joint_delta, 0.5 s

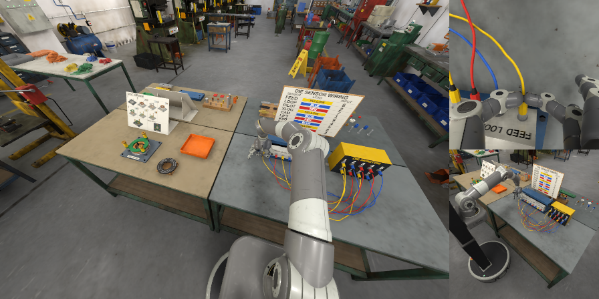R joints 2 69 29 61 -64 72 -74, 758 113 54, 3 -17 -98, 2 99 -17, 0, tips 0 -13 158, 30 96 176, 0 10 161, -30 95 176. Torso joints 841. Base. Camera 16 179 889, 64 19 -74, 29 -96 0

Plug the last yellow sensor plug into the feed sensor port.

R500499500502500499502527t500487499i500529481m500514500r500529481 B500500500
